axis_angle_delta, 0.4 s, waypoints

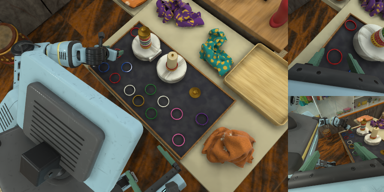R 304 -127 356, -3 92 -40, 100 2 -3, 110. L 486 433 53, 54 32 -78, 52 -85 1, 72. Base. Camera 353 -151 1004, 11 29 -95, 80 -59 -9

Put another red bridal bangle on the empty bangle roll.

right position: 0.0 0.0 0.0
left position: -0.1 0.0 -2.9; rotation: 0.49 0.57 -0.66 0.1
